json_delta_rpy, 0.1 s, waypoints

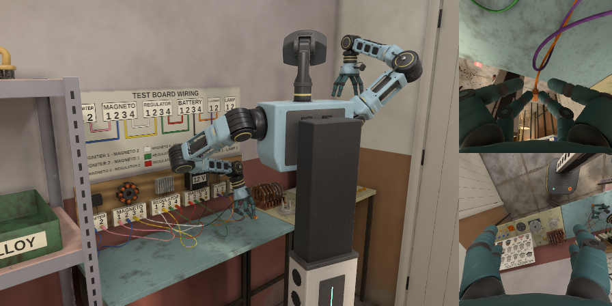R 266 -394 624, 0 0 -100, 0 100 0, 112, tips 19 -66 131, 19 66 131, -19 66 131, -19 -66 131. L 309 85 95, -26 -23 -94, 65 -76 1, 29, tips 19 23 109, 19 -23 109, -19 -11 133, -19 11 133. Base. Camera -946 686 692, 90 -37 -22, -38 -93 -1

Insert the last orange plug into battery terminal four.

{"right": {"position": {"x": -0.5, "y": -0.4, "z": -0.2}}, "left": {"position": {"x": 5.6, "y": 13.1, "z": 24.7}, "rotation": {"roll": -0.2, "pitch": 0.7, "yaw": 20.5}, "grip": 0.27, "thumb": {"thumb_x": 0.0, "thumb_y": 0.6, "thumb_z": 0.1}, "index": {"index_x": 0.0, "index_y": -0.8, "index_z": -0.2}, "middle": {"middle_x": 0.0, "middle_y": 17.6, "middle_z": -7.9}, "ring": {"ring_x": 0.0, "ring_y": -17.6, "ring_z": -8.1}}, "base": {"forward": 0.1, "left": 0.0, "turn_left": 0.0}}
